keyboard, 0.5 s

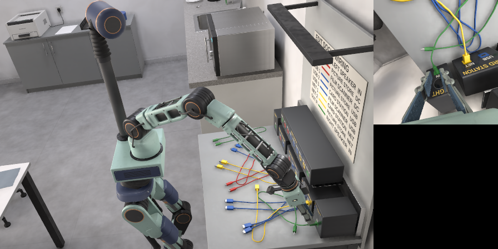R 322 1077 896, 41 91 -4, 11 -1 99, 26. Base. Camera 1160, -8 55 83, 99 13 0

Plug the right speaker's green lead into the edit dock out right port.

> a15 w6 i1 e33 j1
